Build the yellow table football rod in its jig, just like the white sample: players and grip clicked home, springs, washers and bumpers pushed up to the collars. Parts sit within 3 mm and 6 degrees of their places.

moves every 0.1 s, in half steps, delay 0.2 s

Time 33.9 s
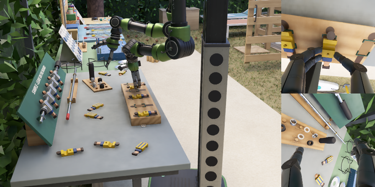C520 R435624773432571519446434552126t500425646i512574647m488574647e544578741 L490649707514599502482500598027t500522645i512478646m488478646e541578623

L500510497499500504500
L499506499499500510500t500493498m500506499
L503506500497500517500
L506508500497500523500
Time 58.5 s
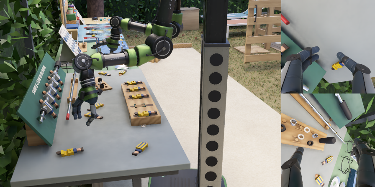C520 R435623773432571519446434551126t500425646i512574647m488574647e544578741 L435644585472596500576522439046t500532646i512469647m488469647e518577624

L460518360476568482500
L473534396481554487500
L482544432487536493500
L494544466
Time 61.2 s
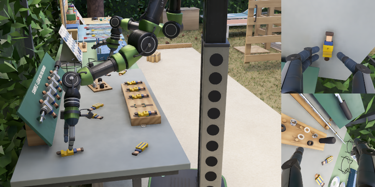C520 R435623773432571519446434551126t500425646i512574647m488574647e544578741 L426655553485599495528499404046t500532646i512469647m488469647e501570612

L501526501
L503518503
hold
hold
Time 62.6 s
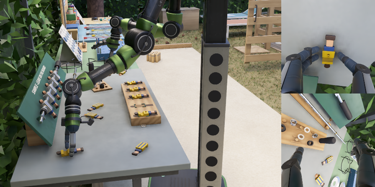C520 R435623773432571519446434551126t500425646i512574647m488574647e544578741 L426662554485599495528499404046t500532646i512469647m488469647e497568610

Lt500492500i500511500m500512500
Lt500494500m500505500
Lt500496499i500502499m500501500
Lt500492497i500504498m500502498
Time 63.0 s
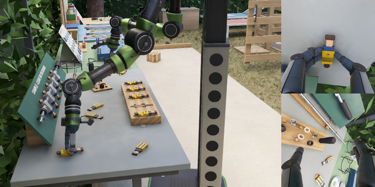C520 R435623773432571519446434551126t500425646i512574647m488574647e544578741 L426662554485599495528499404029t500524646i512478647m488478647e497568610

Lt500489496i500507497m500505498
Li500509497m500507497
L501488501m500508498
L501472501
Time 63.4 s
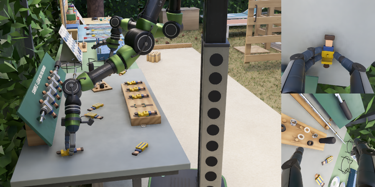C520 R435623772432571519446434551126t500425646i512574647m488574647e544578741 L426662554485599495528499404028t500521645i512477647m488477647e497568610

L507452515501498499500
L519436541501496496500
L529432579503492491500
L531436611503490489500
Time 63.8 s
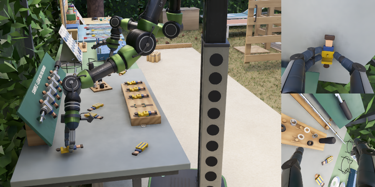C520 R435623772432571519446434551126t500425646i512574647m488574647e544578741 L426658554486599495528499404027t500522645i512477647m488477646e499569611

L528442634504488487500
L526448645506488489500
L523452645506490489500
L523456637507490490500
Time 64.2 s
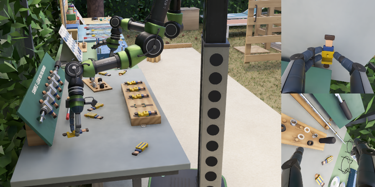C520 R435623773432571520446434551126t500425646i512574647m488574647e544578741 L431648571491600496533499406027t500522645i512477647m488477646e508574619

L520460620507492490500
L518468599506494491500
L514474575504496493500
L509484554
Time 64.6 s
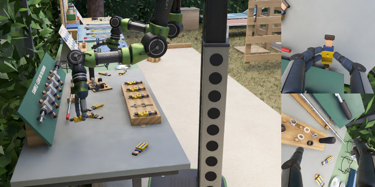C520 R435624773432571519446434551126t500425646i512574647m488574647e544578741 L434641592497600498538500408027t500522645i512477647m488477646e513576626

L506490534503498497500
L504494518
hold
hold
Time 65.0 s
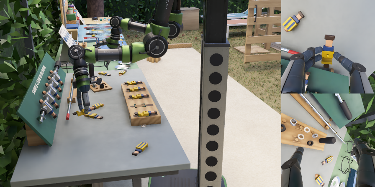C520 R435623773432571519446434551126t500425646i512574647m488574647e544578741 L435639601499600499539500408027t500522645i512477647m488477646e514576628

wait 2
B499499506
B497497516
B494495529
B492494540
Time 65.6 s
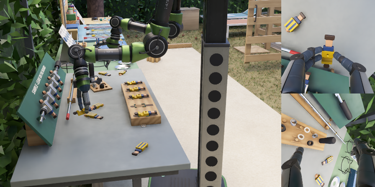C520 R435624772432571519445434551126t500425646i512574647m488574647e544578741 L436639601499600500540500408027t500522645i512477647m488477646e515576628

B490492550
B488490559
B486489567
B486488573
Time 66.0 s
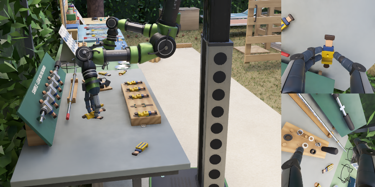C520 R429623760430571511440434545126t500425646i512574647m488574647e541578741 L449639590499600500550500413027t500522645i512477647m488477646e525576625

B485487577
B485487579
B484487580
B485487579
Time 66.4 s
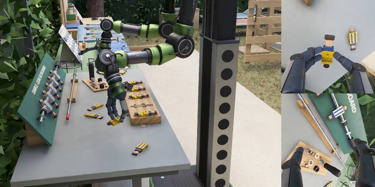C520 R422623735429571497432434531126t500425646i512574647m488574647e536578740 L477639573499600500567500426027t500522645i512477647m488477646e544576623

B485487576
B486488571
B487489564
B489491556
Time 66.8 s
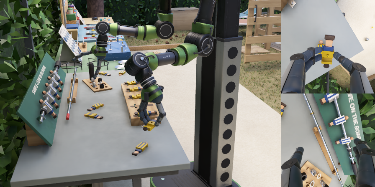C520 R421623707432571481427434515126t500425646i512574647m488574647e530578738 L512639562499600500582500443027t500522645i512477647m488477646e565576626

B491493546
B493495535
B496496524
B498498512
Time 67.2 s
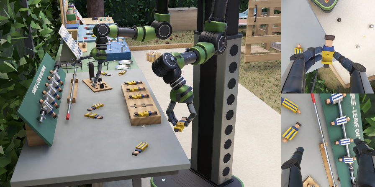C520 R424623687436571469425434502126t500425646i512574647m488574647e526578736 L538639559499600500591500458027t500522645i512477647m488477646e579576631

hold
hold
hold
hold
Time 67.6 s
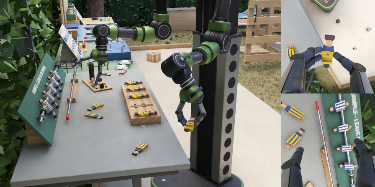C520 R425623681438571466425434499126t500425646i512574647m488574647e525578735 L545639559499600500592500462027t500522645i512477647m488477646e583576633

L493498518500506500500
L482498538500512500500
L461496574500524500500
L445496602500534500500
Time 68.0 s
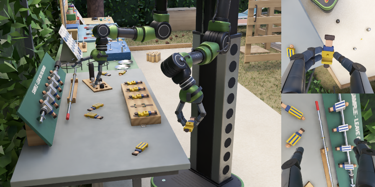C520 R425623681438571466425434499126t500425646i512574647m488574647e526578735 L544639559500600500592500461027t500522645i512477647m488477646e583576633

L431494628500542500500
L425494642500546500500
L422494648500550500500
L422494651500550500500
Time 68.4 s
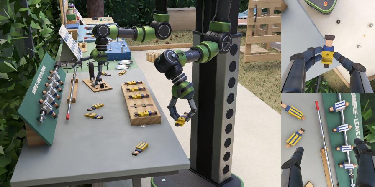C520 R425624681438571467425434499126t500425646i512574647m488574647e526578735 L538638570500600499587500450027t500522645i512477647m488477646e586578640

L422494651501552501500
L422494651500552503500
L422494654501552504500
L422496654501552504500
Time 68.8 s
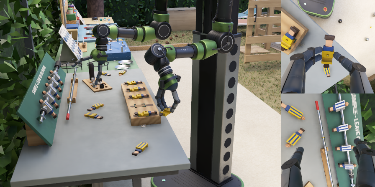C520 R425623681438571467425434499126t500425646i512574647m488574647e525578735 L524637596500600498568499426027t500522645i512477647m488477646e590578646

L422498654501552504500
L424502652501552504500
L429510646501550504500
L438520635501544504500
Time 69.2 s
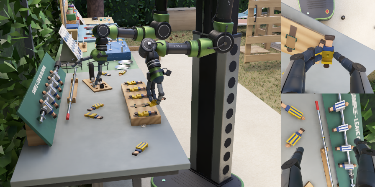C520 R425624681438571467425434499126t500425646i512574647m488574647e525578735 L513637616499600498548499412027t500522645i512477647m488477646e590578648

L456536605503532503500
L471546572501522501500
L486546543
L495538523t500492498i500510497
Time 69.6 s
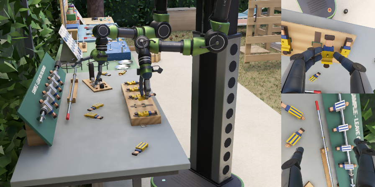C520 R425624681438571467425434499126t500425646i512574647m488574647e525578735 L501640641497600498521499402027t500522645i512477647m488477646e585578650

L500524508
L501512504501500501500
hold
hold
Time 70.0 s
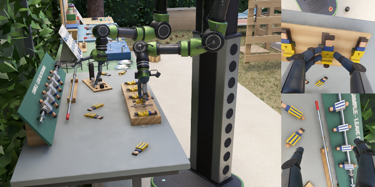C520 R425624681438571466425434499126t500425646i512574647m488574647e525578735 L499646646497600499516499401027t500522646i512478647m488477646e583578651

hold
hold
L501498499
L503498497
L501498496
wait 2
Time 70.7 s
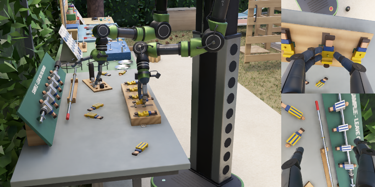C520 R425624681438571466425434499126t500425646i512574647m488574647e525578735 L499647646497600499516500401027t500522646i512478647m488478646e583578651

L503500500
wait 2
L497500509499502501500
L492502517497504503500
L493506518
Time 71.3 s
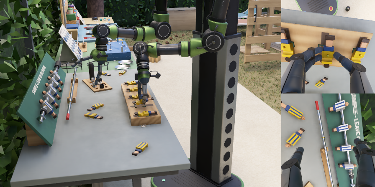C520 R425624681438571466425434499126t500425646i512574647m488574647e525578735 L499647646497600499516500401027t500522646i512478647m488478646e583578651

L497512514
L502516510
L501516507
L501514504
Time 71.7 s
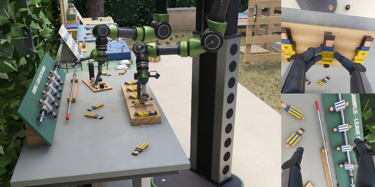C520 R425624681438571466425434499126t500425646i512574647m488574647e525578735 L498648648496600498515499401027t500522646i512478647m488478646e582577651

L501512501
L500510500500500503500
L500508500500500508500
L503508500497500517500
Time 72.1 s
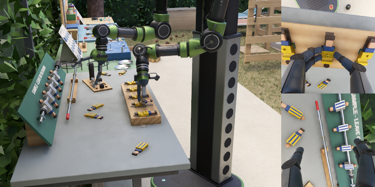C520 R425624681438571466425434499126t500425646i512574647m488574647e525578735 L498650649495600498515499401027t500522646i512478647m488478646e581577652

L507508501497500523500
L507506501497500520500
Lt500493498i500506498m500505498
Lt500498499i500502499m500502499
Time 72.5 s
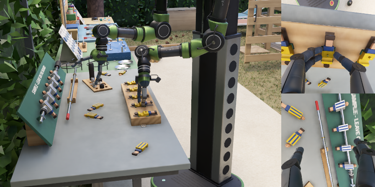C520 R425624681438571466425434499126t500425646i512574647m488574647e525578735 L498652649489599497515499401027t500522646i512478647m488478646e584578651

Lt500501500i500499500m500499500
Lt500502500i500498500m500498500
Lt500503500i500496500m500496500
Lt500504500i500495500m500495500
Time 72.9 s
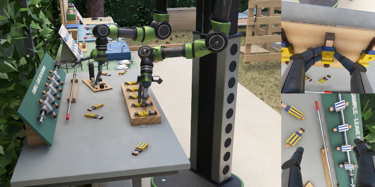C520 R425624681438571466425434499126t500425646i512574647m488574647e525578735 L498652649484599497515499401029t500523646i512477646m488477646e587578651

Lt500505500i500495500
Li500497500
Li500499500
hold
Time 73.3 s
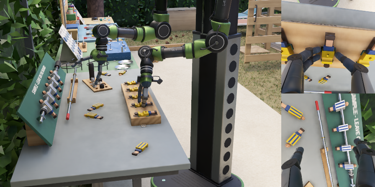C520 R425624681438571466425434499126t500425646i512574647m488574647e525578735 L498653649484599497515499401038t500528646i512472646m488472646e587578651

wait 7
L503500500
hold
hold
R499500507501500499500t500508500i500492500m500492500 L503480500
R496504516t500512500i500488500m500488500 L507460496500498500500
R493506521503502497500t500511500i500489500m500489500 L524442470501488499500
R492508526504502499500t500510499i500490499m500490499 L549436439501476496500
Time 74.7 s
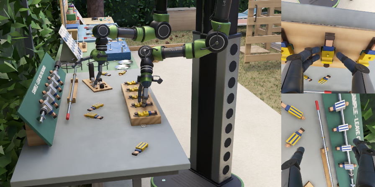C520 R425624682438571467425434499122t500430646i512569647m488569647e525578735 L498651649484599497515499401041t500530646i512471647m488471646e587578651

R488510533507502496500t500511500i500489500m500489500 L574446404503464494500
R483514543508502494500t500511500i500489500m500489500 L593462382504456493500
R479516550510502493500t500512500i500488500m500488500 L605478370506452491500
R477518555510504493500t500511500i500489500m500489500 L609488366506448491500
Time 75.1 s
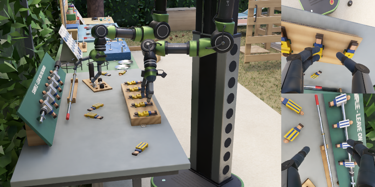C520 R423625686439573469424435498093t500444646i512554647m488554647e524578735 L506642639486599496527500404041t500530646i512471647m488471646e593578649

R475520560511504491500t500511500i500489500m500489500 L610492364506448491500
R474522564510504490500t500511500i500488500m500488500 L610494364506448491500
R472522565511504489500t500512500i500488500m500488500 L610496364503448491500
R471522567511504489500t500512500i500488500m500488500 L612496366503446491500
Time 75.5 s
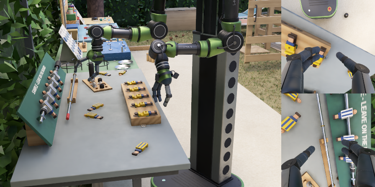C520 R420628694441576473422438496070t500456646i512543647m488543647e521578734 L520640621491600497550502413041t500530646i512471647m488471646e602578650

R471524567513504487500t500505499i500496499m500496499 L613498364503446491500
R471524567513504487500t500516496i500487497m500487497 L614496366503446491500
R472524565514504486500t500504499i500497499m500497499 L610496370501450493500
R471522567514504486500t500514496i500489498m500489498 L605496379501452493500
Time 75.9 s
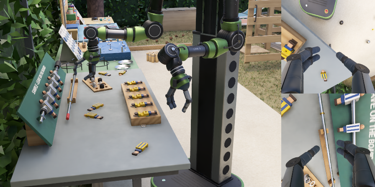C520 R414633706447582479417444494043t500470645i512530646m488530646e515577733 L540640597496600499575502433041t500530646i512471647m488471646e603578653

R471522564513502484500t500495502i500503502m500503502 L588496396501460496500
R472524563514502483500 L571498416501468496500
R471524558514502483500 L550498440500478497500
R471524555514502483500i500502500m500502500 L536500460500484497500
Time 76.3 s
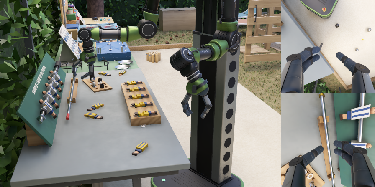C520 R410637716453587486413452492030t500477644i512524646m488524646e507576733 L555639578498600500589501454041t500530646i512471647m488471646e598578651

R471524550511502483500t500499500 L522498477
R475524543510502484500
R479526530
R485526519504500493500
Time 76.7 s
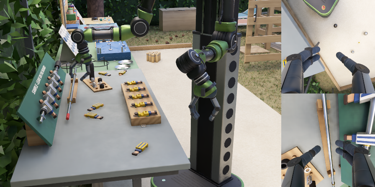C520 R406641724461592492409460490038t500472646i512527647m488527647e497573734 L560639572499600500592501462041t500530646i512471647m488471646e595578648

R487526510504500496500
R489524506
R492522503
R493516501
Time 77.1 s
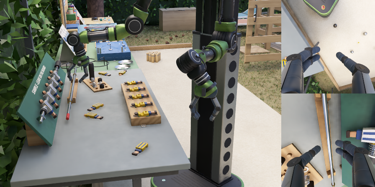C520 R402646728466594495407465489038t500472645i512527647m488527647e490570734 L561639572500600500593500462041t500530646i512471647m488471646e595578648

R497512500
R497510500
hold
hold
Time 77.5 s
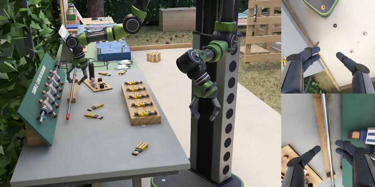C520 R401649728466594496407466488038t500472645i512527647m488527647e487569734 L561639571500600500593500462041t500530646i512471647m488471646e595578648

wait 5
R501498499
hold
hold
R496512499
R490528499
